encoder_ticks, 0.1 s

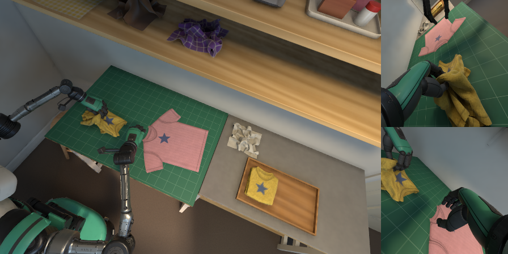R joints 116 78 -74 107 84 -54 16, 634 -301 126, 32 10 -94, 90 29 33, 40, tips 15 20 124, 21 75 125, 4 74 125, -13 75 122, -27 77 109. L joints 112 9 -66 49 98 -78 -38, 683 -38 64, 0 -2 -100, -22 97 -2, 0, tips 16 -47 121, 21 -62 126, 4 -59 125, -13 -55 122, -28 -57 109. Torso joints 79. Base. Camera 325 -625 1007, 48 9 -87, 39 -91 12
3368,2931,1211,3271,3001,1429,2226,40,15,20,124,21,75,125,4,74,125,-13,75,122,-27,77,109,3322,2152,1299,2608,3161,1161,1615,0,16,-47,121,21,-62,126,4,-59,125,-13,-55,122,-28,-57,109,79,0,0,2048

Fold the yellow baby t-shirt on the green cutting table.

3368,2929,1212,3271,3000,1428,2228,40,15,19,124,21,75,125,4,75,125,-13,75,122,-27,77,109,3327,2151,1300,2608,3159,1159,1624,0,18,-66,111,20,-44,119,5,-52,122,-13,-55,122,-27,-57,109,79,0,0,2048
